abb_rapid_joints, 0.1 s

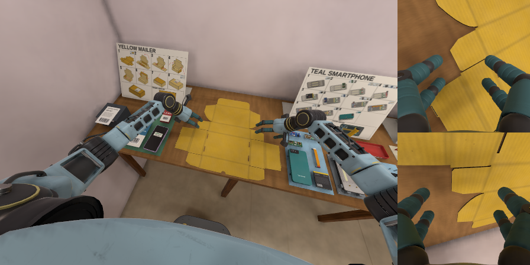R joints 48 41 -57 71 71 -57 -73, 611 -227 57, 33 31 -89, -10 95 30, 90, tips 19 -53 131, 19 53 131, -19 53 131, -19 -53 131. L joints 38 28 -41 72 63 -62 83, 601 144 52, 30 -47 -83, -48 -83 30, 55, tips 19 35 131, 19 -35 131, -19 -35 131, -19 35 131. Torso joints 763. Base. Head 12 55. Camera 133 23 649, 55 11 -82, 21 -98 0
T_ROB_R: MoveAbsJ [47.8,40.9,-57.2,71.3,71.2,-56.8,-73.4], vmax, fine, tool0;
T_ROB_R: g_MoveTo 89.7;
T_ROB_R: Set_thumb [18.6,-52.8,131.2];
T_ROB_R: Set_index [18.6,53.2,131.1];
T_ROB_R: Set_middle [-18.6,53.2,131.2];
T_ROB_R: Set_ring [-18.6,-53.1,131.2];
T_ROB_L: MoveAbsJ [37.7,27.9,-40.7,72.0,62.9,-61.8,83.3], vmax, fine, tool0;
T_ROB_L: g_MoveTo 54.7;
T_ROB_L: Set_thumb [18.6,35.4,130.9];
T_ROB_L: Set_index [18.6,-35.5,130.8];
T_ROB_L: Set_middle [-18.6,-35.5,130.8];
T_ROB_L: Set_ring [-18.6,35.4,130.9];
Set_torso [762.7];
Set_base [0.0,0.0,0.0];
Set_head [12.0,55.0];

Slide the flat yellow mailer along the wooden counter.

T_ROB_R: MoveAbsJ [47.6,40.5,-57.3,70.5,71.2,-56.3,-73.9], vmax, fine, tool0;
T_ROB_R: g_MoveTo 90.1;
T_ROB_R: Set_thumb [18.6,-53.0,131.1];
T_ROB_R: Set_index [18.6,52.7,130.7];
T_ROB_R: Set_middle [-18.6,52.7,130.7];
T_ROB_R: Set_ring [-18.6,-52.6,130.7];
T_ROB_L: MoveAbsJ [37.4,27.5,-40.8,71.3,62.7,-61.1,82.8], vmax, fine, tool0;
T_ROB_L: g_MoveTo 55.2;
T_ROB_L: Set_thumb [18.6,35.6,130.9];
T_ROB_L: Set_index [18.6,-35.9,130.8];
T_ROB_L: Set_middle [-18.6,-35.9,130.8];
T_ROB_L: Set_ring [-18.6,35.8,130.9];
Set_base [0.1,0.2,0.0];
